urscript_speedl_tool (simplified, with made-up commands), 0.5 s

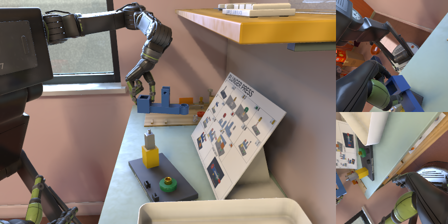R -269 402 498, 6 -17 98, 44 89 13, 96, tips 15 -12 123, 21 106 124, 4 106 125, -13 107 122, -28 104 102. L -91 294 859, 19 96 -21, 96 -22 -17, 23, tips 20 -20 125, 14 -72 125, 6 -45 62, -10 -43 56, -22 -42 51. Base. Camera 504, -1 37 93, 100 3 0

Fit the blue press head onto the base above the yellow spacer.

right: speedl(in_tool([0.000, 0.000, 0.000, 0.00, 0.00, 0.00]), a=5)
right: rq_move(0)
right: set_thumb([0.000, 0.000, 0.000])
right: set_index([0.000, 0.000, 0.000])
right: set_middle([0.000, 0.000, 0.000])
right: set_ring([0.000, 0.000, 0.000])
right: set_little([0.000, 0.000, 0.000])
left: speedl(in_tool([-0.051, 0.006, 0.006, 0.08, -0.09, 0.40]), a=5)
left: rq_move(233)
left: set_thumb([-0.003, 0.001, 0.000])
left: set_index([0.000, 0.000, 0.000])
left: set_middle([0.000, 0.000, 0.000])
left: set_ring([0.000, 0.000, 0.000])
left: set_little([0.000, 0.000, 0.000])
set_base([0.000, 0.000, 0.000])
